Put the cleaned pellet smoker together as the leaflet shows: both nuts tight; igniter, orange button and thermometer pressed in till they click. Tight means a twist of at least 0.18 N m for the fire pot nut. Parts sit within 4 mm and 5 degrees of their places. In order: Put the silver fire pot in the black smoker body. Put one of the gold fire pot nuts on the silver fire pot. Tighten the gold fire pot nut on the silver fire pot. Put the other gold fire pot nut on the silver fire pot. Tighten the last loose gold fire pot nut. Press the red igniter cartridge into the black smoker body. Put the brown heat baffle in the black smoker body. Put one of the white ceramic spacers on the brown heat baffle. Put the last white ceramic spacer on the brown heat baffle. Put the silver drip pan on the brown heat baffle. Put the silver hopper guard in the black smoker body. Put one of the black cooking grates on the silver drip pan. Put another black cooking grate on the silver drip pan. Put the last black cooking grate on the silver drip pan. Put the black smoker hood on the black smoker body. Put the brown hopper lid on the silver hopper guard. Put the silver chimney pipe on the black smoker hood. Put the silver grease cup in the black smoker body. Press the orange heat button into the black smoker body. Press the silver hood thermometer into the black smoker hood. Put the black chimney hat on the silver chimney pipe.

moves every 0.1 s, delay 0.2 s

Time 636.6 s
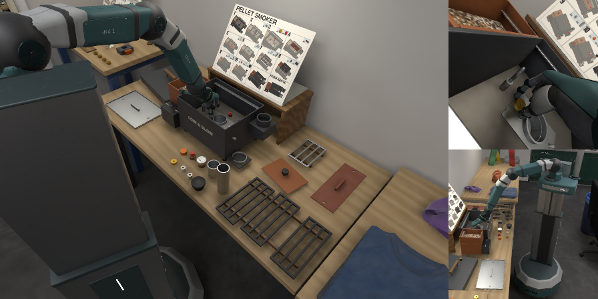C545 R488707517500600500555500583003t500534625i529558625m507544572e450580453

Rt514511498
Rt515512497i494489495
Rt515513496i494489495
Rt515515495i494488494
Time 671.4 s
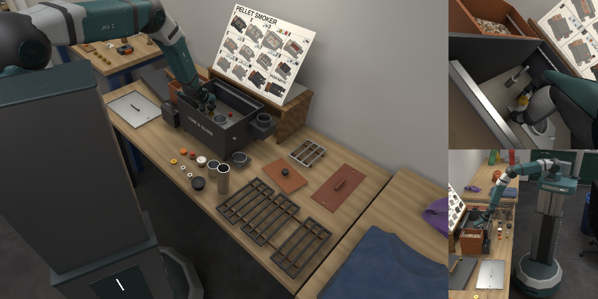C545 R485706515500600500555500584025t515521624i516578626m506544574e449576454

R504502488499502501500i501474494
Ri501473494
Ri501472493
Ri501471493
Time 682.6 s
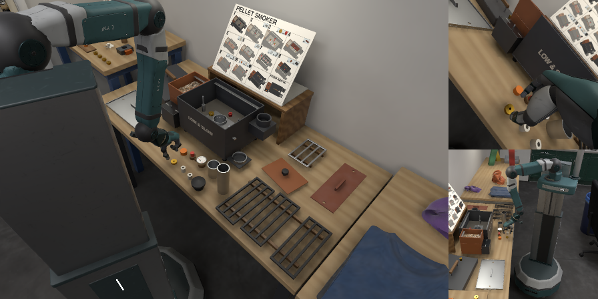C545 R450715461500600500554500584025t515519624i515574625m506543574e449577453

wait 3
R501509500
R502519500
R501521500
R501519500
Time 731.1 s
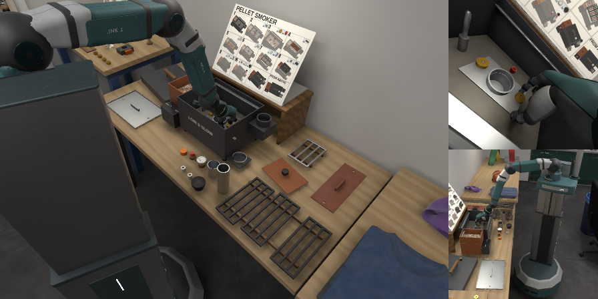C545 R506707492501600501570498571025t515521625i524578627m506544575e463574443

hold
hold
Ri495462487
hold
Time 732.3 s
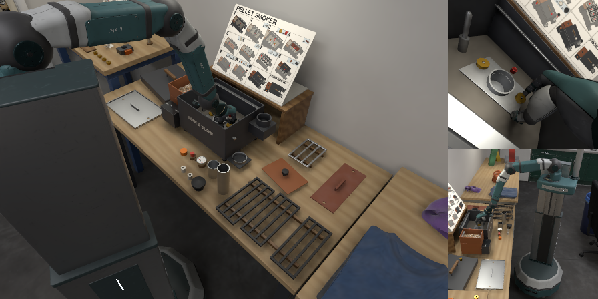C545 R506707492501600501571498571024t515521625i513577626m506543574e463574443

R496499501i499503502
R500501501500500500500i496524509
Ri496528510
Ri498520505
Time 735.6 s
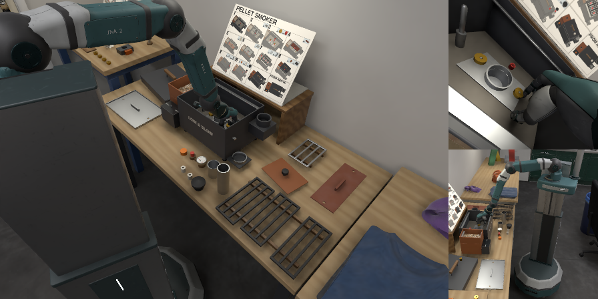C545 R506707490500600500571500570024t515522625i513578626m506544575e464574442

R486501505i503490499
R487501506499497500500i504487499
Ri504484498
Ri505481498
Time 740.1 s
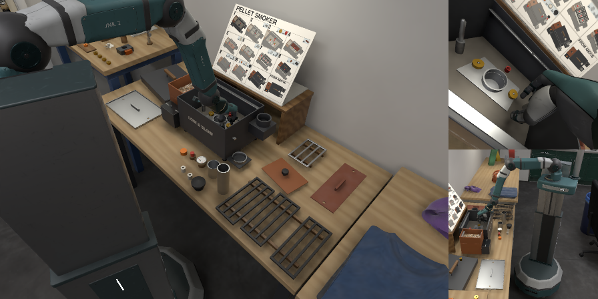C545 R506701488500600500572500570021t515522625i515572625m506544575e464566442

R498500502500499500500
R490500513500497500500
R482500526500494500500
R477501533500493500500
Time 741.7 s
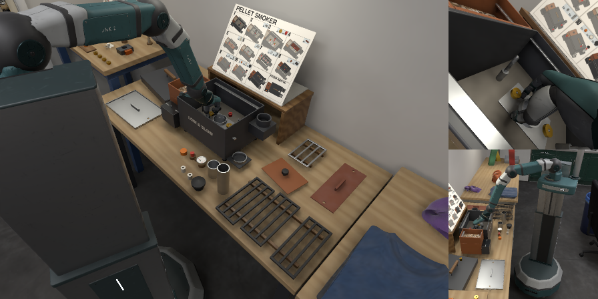C545 R490707511500600500558500581022t515521625i515572625m506544575e452577452

R498500497
R497500499
R496500501500499500500
R493500503
R490500504500498500500
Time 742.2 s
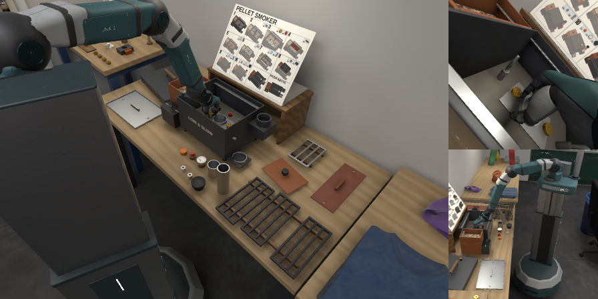C545 R489707511500600500558500581022t515521625i515572625m506544575e452576452

R491501503
Ri502495500
R493500502i502493500
Ri503492500
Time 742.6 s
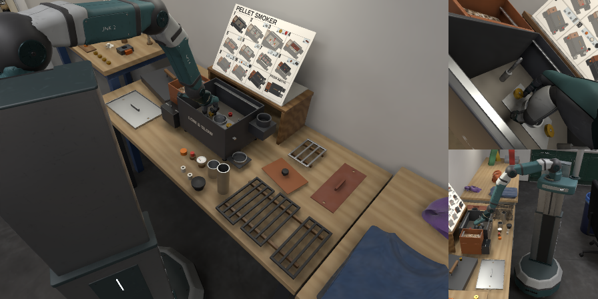C545 R488707511500600500557500582024t515521625i513577626m506544575e451576452

R494501503i503490499
hold
Ri504489498
Ri504489498
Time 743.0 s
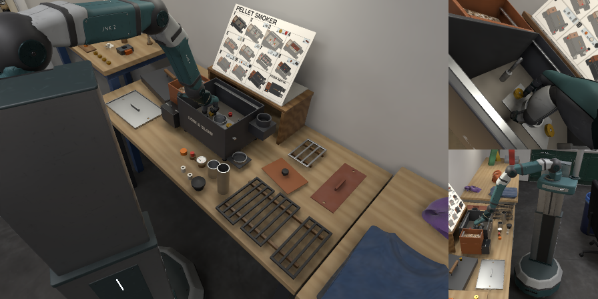C545 R488707511500600501557500582024t515521625i513577626m506543574e451576452

R493501502i504488498
Ri504488499
R493500501i504487499
R496500499i504487498
R499500497499500500500i504486498
R500500496
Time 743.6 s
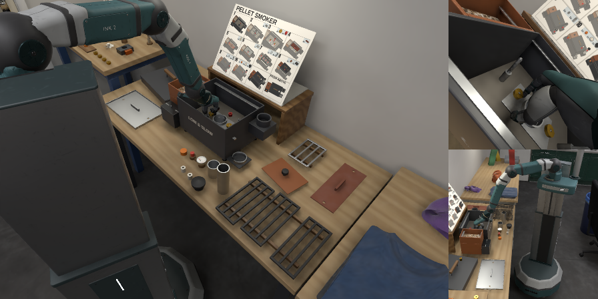C545 R488707511500600501557500582023t515521625i514576626m506543574e451576452

R499500497500500500500i503487498
R498500499
R498500501i501496499
R500501501500500500500i499504501
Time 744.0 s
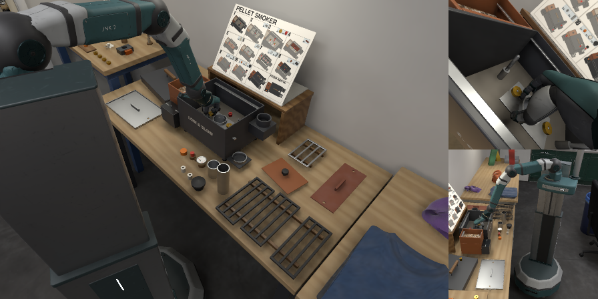C545 R489707510500600500558500581017t515521625i518563624m506543575e452576452

R499501501i499507501
R496500502500499500500i498509502
R492500505500498500500i498510502
R490501507500498500500i498510502
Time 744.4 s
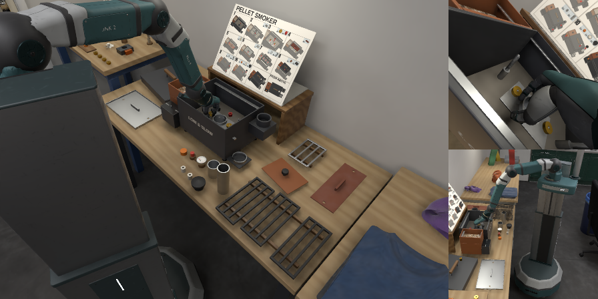C545 R489707510500600500558500581017t515522625i517563624m506544575e452576452

R490501508500498500500i499511501
R491502508i500512501
R491502508i500512501
Ri500513501
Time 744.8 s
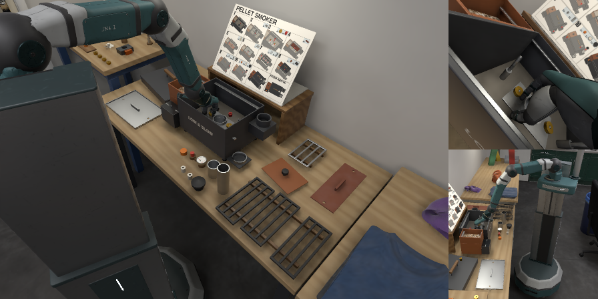C545 R487707510500600500557500582019t515522625i515566625m506544575e452575452

R492501510i501513501
hold
Ri501514502
hold
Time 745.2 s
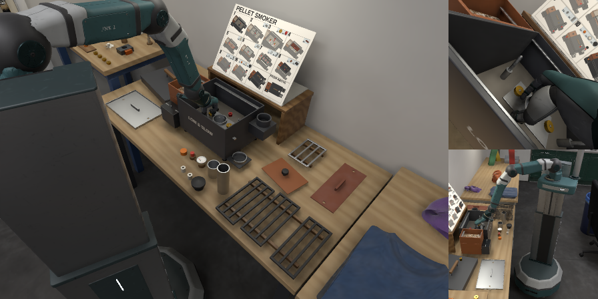C545 R487707509499600501558500582020t515522625i515569624m506544575e452575452

R492501511i502515502
Ri502515501
R493502511
Ri503516501
R491501511
R489501510499497499500i503517501
R488502511
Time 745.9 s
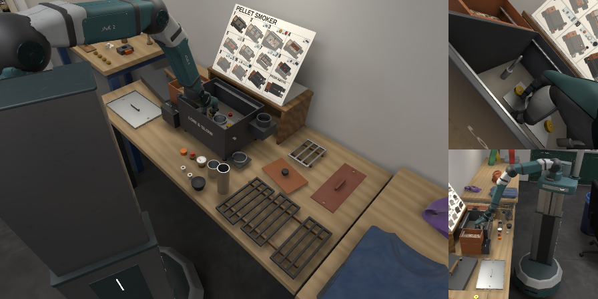C545 R487707509499600501558500582020t515522625i514570625m506544575e452575452

R488502511i504516501
R487501511500497500500
R486501512i505514501
hold
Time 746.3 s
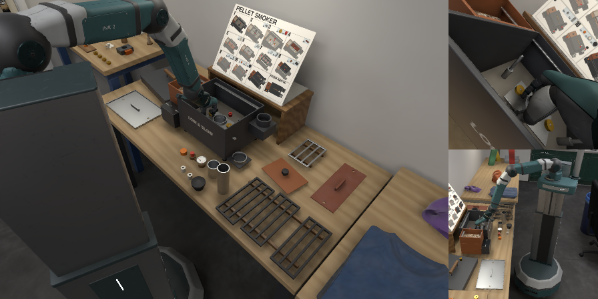C545 R486707508499600500557500582022t515522625i514573625m506544575e452575452

R486501512499496499500i506511501
R486501513
Ri506509501
Ri507508501
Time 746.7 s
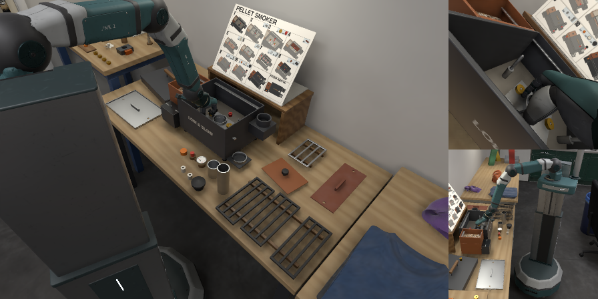C545 R486707508499600500557500582024t515521625i513576625m506544575e452574452

Ri507507501
R487501513i507506501
hold
Ri508505502
hold
Ri508504501
R485502512i508504501
R484502512i508503501
R482502511i509503501
Ri509501500
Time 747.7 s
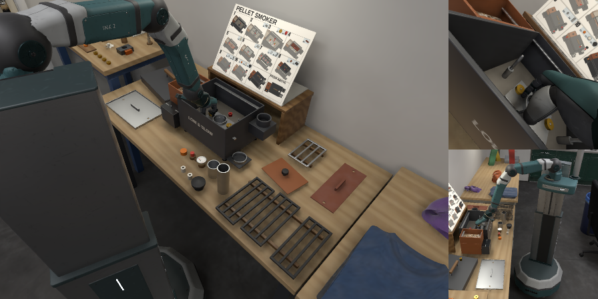C545 R486707508499600500557500582023t515521625i514575626m506543574e452574452

R483502512
Ri509498500
R483501512
Ri510496501
R483501512499495499500
R482501513i510494501
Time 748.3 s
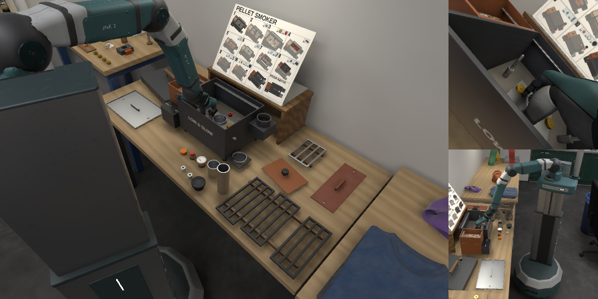C545 R486707508499600501558500582024t515521625i513577625m506543575e452574452

Ri510494500
Ri510493500
Ri510493500
Ri510492500
Ri510492499
R480502511
R479502511i509491499
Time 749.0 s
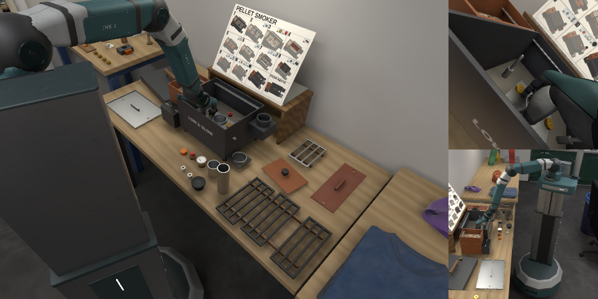C545 R486707508500600501557500582023t515521625i514575626m506543574e452574452

R478501511
R478501511
Ri509492500
R488501508i502502501
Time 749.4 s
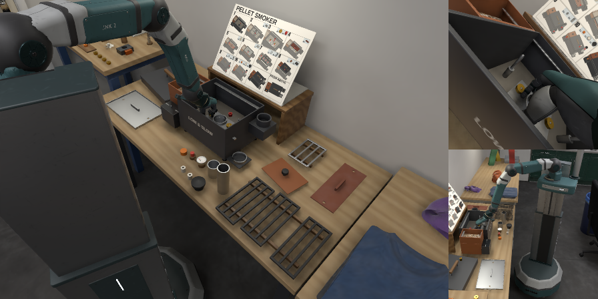C545 R485707507499600501557500582020t515521625i517569625m506543575e452574452

R497501502i495505501
R501500499i493506501
R500500500500500500500
Ri497503500
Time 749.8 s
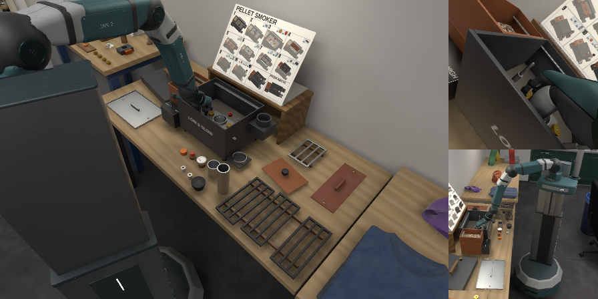C545 R481707510500600500554500584020t515522625i519570626m506544575e449574454

Ri498503500
R500500500i497504500
Ri497505500
Ri497505500
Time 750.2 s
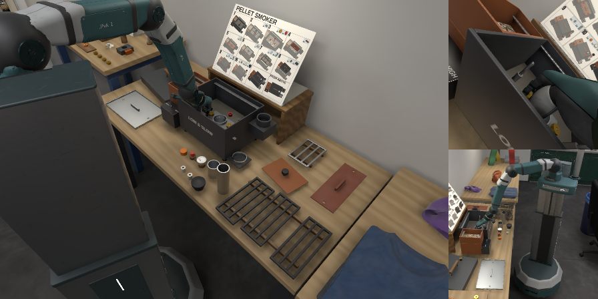C545 R481707510500600500554500584020t515522625i517570626m506544575e449574454

R501499500
R501496500i497505500
R501493499
R501489499
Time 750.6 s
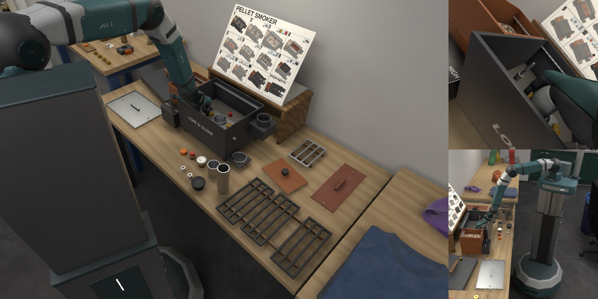C545 R480707510500600500554500584021t515522625i514572625m506544575e449573454

R502486501i499503500
R507484505500501500500i501499500
R513482509i501497500
R518483511500502500500
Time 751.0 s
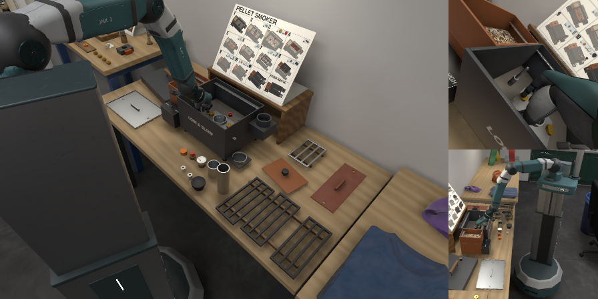C545 R481701511500600500554500584023t515522625i514575625m506544575e449568454

R519488510i501498500
R514492508500501500500
R509496505500501500500
R504498503
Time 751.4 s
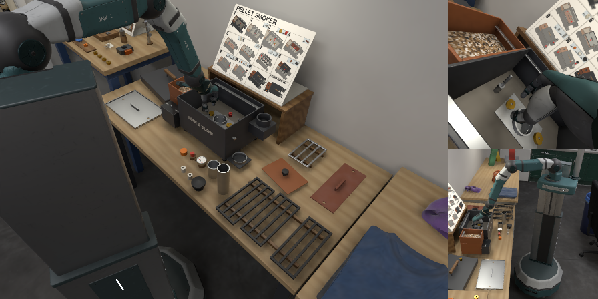C545 R488695515500600500556500583022t515522625i515573626m506543575e451566454

R501500501
hold
hold
hold
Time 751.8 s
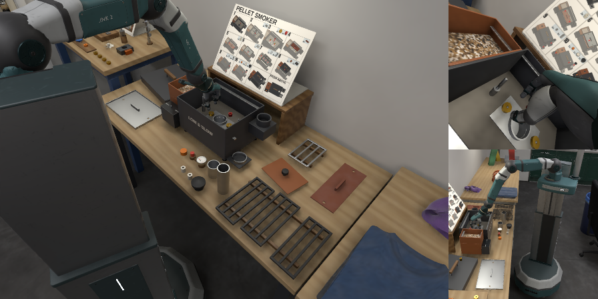C545 R490695516500600500557500583022t515522625i515573626m506543575e451566453

Rt500496501i500505501m500500504
Rt500486502i501515502m499504521
Rt500475500i502522500m498525542
Rt500472497i504523498m497548544
Rt501479497i505519497m499558529
Ri504512498m500536511
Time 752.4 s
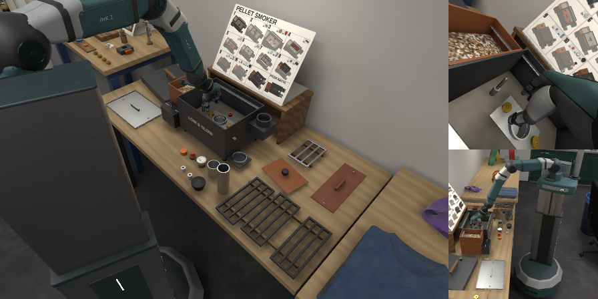C545 R490695516500600500557500583053t515504626i517590627m505554607e451566453

Rm501520501
Rm500508500
Rm500506499
hold
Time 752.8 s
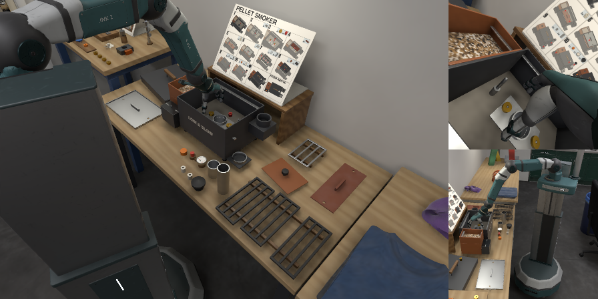C545 R490695516500600500557500583096t516488623i521606624m504601626e451566453

R500493500t499513501i500491501m500491499
R500478500t499516501i500488501m500488500
R500464498i500486500m500488500
R498456494500499499500t500511500i500489500m500487501
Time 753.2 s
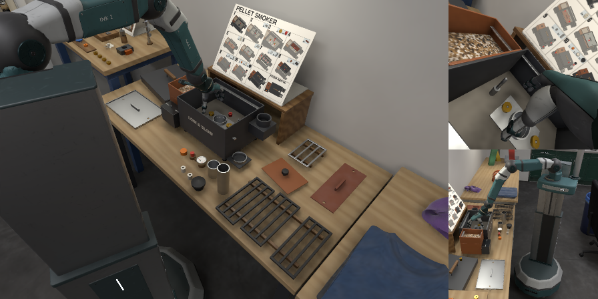C545 R490693516500600500557500583092t515495624i521600626m504602625e451562453

R495456486500498498500t500512500i500488500m500488500
R489466473501497496500t500514500i500487500m500488500
R484480461501496494500t500512500i500488500m500488500
R481494455501495493500t500510500i500489500m500488500
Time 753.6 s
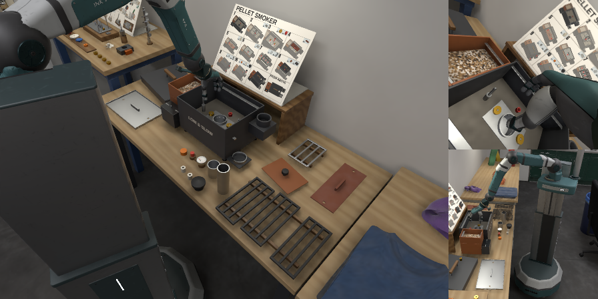C545 R488674512503600501555497584060t515510625i521585625m504586625e450542450

R479503453501495492500t501504500i500496500m500498500
R478506452501495491500t500499500i500498500m500498500
R477507453501495491500t501504499i500496499m500497499
R477510453501495491500t501518496i500487497m500491498
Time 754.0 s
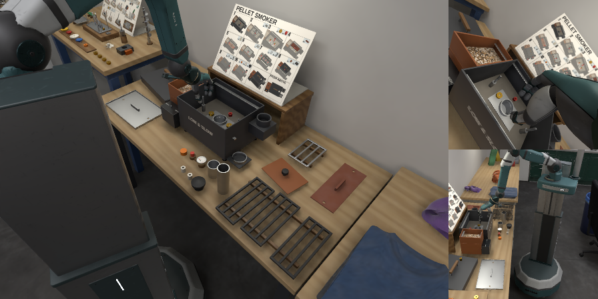C545 R480672492514599504548489587039t515521624i521573625m504576625e451536448

R479518458501496492500t500502500i500499500m500499500
R483531467500497494500t500510498i500494499m500497499
R488543478500497495500t499492502i500506502m500501501
R494549489
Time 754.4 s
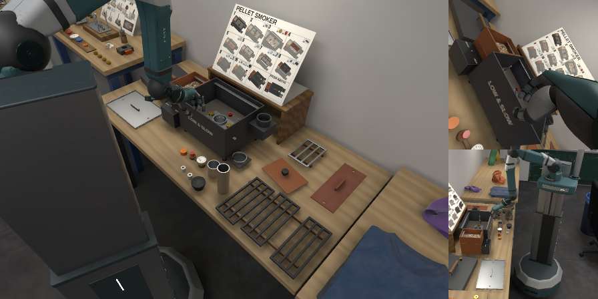C545 R471678474526596507540482590026t516529623i521567624m504571625e454546449

R497550495i500505501
R499547498
R499540499
R499531500
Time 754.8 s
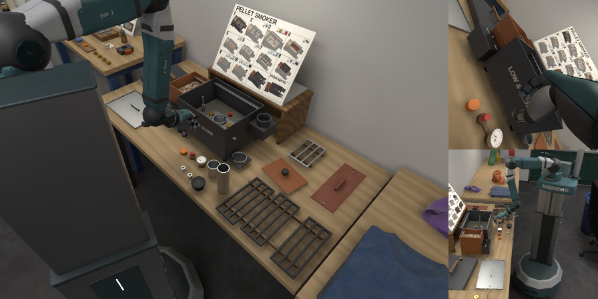C545 R468696469529595508538481591032t515524624i521571626m504571625e455564451

R499520500
R500509500
R500502500
hold
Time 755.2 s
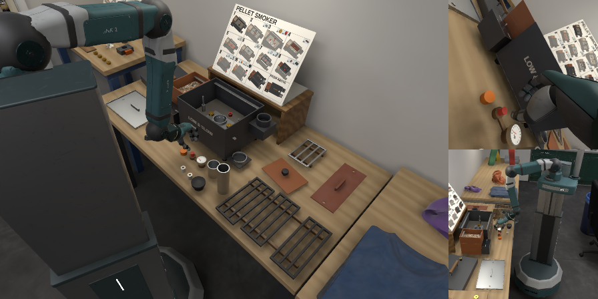C545 R468711469529595508538481591034t515523625i521571625m504571625e454578450

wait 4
R500509499
R501519499
R501522499
R500520499
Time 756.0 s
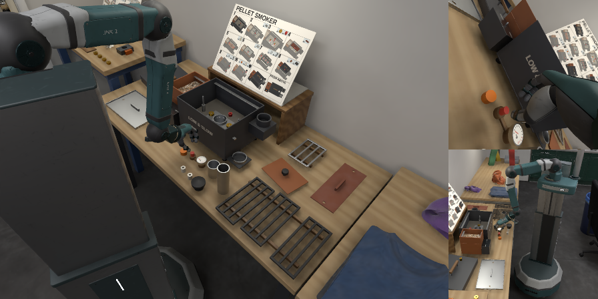C545 R468714469529595508538481591034t515523625i521571625m504571625e454582449

R500516500
R500513500
R500508500
hold
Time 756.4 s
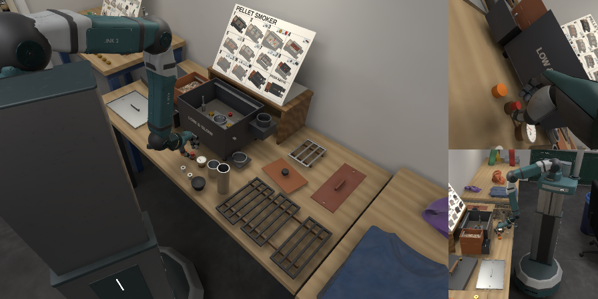C545 R468721469529595507538481591034t515523625i521571625m504571625e453588448

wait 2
Rt500506500i500495500m500495500
hold
Rt500506500i500495500m500495500
Rt500505500i500495500m500495500
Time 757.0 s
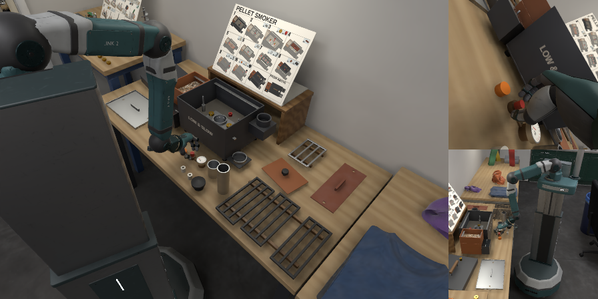C545 R468723469529595507538481591029t515525625i521569625m504569625e453590447

Rt500505500i500495500m500495500
Ri500495500m500495500
Rt500505500i500495500m500495500
Rt500500499i500495500m500495500
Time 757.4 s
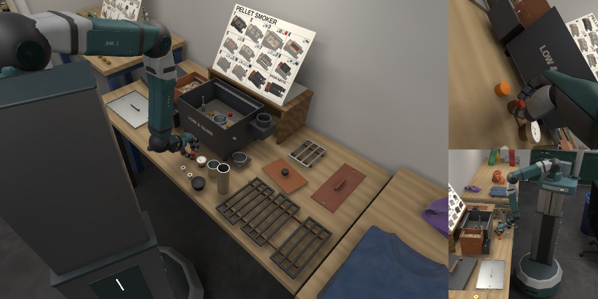C545 R468723469529595507538481591018t515531625i521564625m504564625e453590447

Rm500500499
Rt501511497i500494498m500497499
Rt502522493i499490496m500495498
Rt502522493m500494498
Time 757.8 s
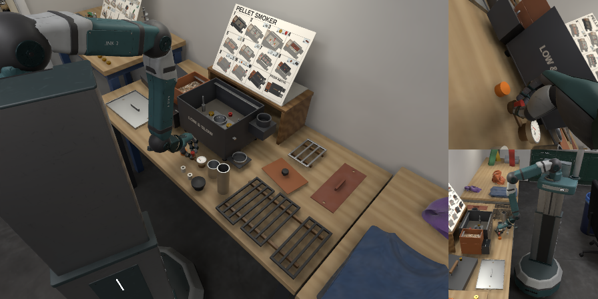C545 R468723469529595507538481591014t515531624i521559626m504560625e453590447

Rt502519494i499490496
Ri499489496
R500491500m501494497
R498475501
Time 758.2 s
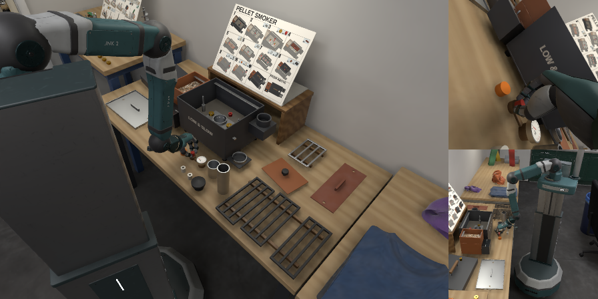C545 R468723469529595507538481591011t515534624i521559625m504560625e453590447

R489465503501497500500
R477463505500494500500t502520493i500488495
R466467506500491500500t502522492i499487495m500493497
R457475507500489500500t503525491i499485494m500492497
